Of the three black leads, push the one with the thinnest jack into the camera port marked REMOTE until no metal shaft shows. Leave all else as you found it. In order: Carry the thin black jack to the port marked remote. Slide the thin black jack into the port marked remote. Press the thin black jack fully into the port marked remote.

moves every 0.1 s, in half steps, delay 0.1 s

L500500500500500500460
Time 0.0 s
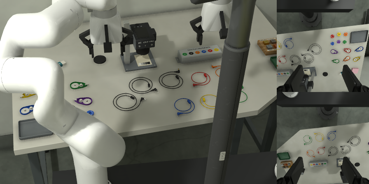C542 R561724564500600500401500488089e637666490 L473731556500600500401500488089e441671454

L507506505502492501460
L517514513504480501460
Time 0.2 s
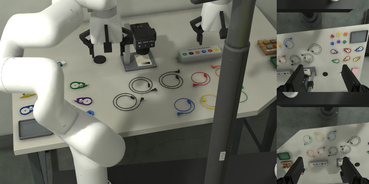C542 R561724564500600500401500488089e637666490 L473731557500600501401500487074e441671454

L528528521505462504460
L535538526507444505460
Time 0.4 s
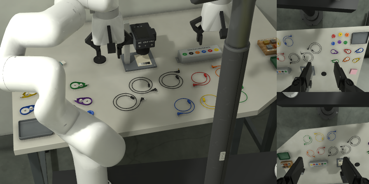C542 R561724564500600500401500488089e637666490 L475733558499600501402500480044e442671455

L539546527508430507476
L539548527508422507500
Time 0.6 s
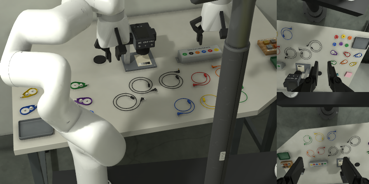C542 R561724564500600500401500488089e637666490 L479738561496600503411498454011e447669458

L535548526509420510500
L530548524507418511500
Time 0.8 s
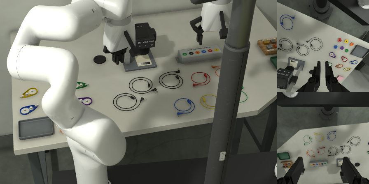C542 R561724564500600500401500488089e637666490 L483743564492600504427497432011e451667462

L528548521506420513500
L527546520504418512500
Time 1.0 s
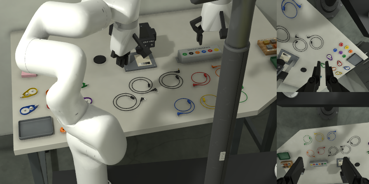C542 R561724564500600500401500488089e637666490 L485746565488599503442496418011e454667464

L525546518501420513500
L524548517500418513500
